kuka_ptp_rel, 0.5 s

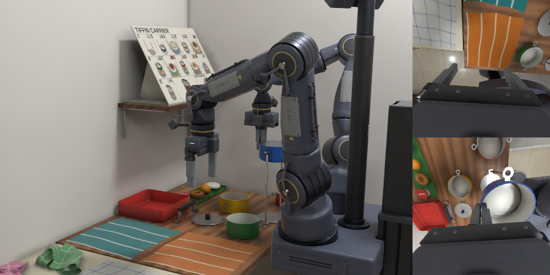R joints -32 3 -21 113 -20 70 111, 349 -213 255, 0 0 -100, -100 2 0, 3. L joints -23 0 -16 116 -21 68 16, 339 236 247, 0 0 -100, 0 -100 0, 110. Torso joints 517. Base. Camera -339 1480 625, 46 -87 -18, -88 -47 1

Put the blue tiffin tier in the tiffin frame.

R: PTP_REL {A1 0.64, A2 0.80, A3 -0.38, A4 1.24, A5 0.45, A6 -2.22, A7 -0.47}
R: GRIP(0.2)
